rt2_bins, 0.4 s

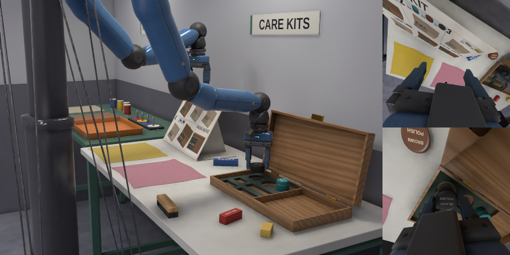R 522 -287 65, 0 0 -100, 51 -86 0, 55. L 624 137 311, 0 0 -100, 0 -100 0, 94. Base. Camera -696 -1292 525, 65 73 -20, 74 -67 0

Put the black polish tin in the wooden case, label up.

0 129 128 119 128 128 128 113 128 128 128 128 128 128 0 128 128 128
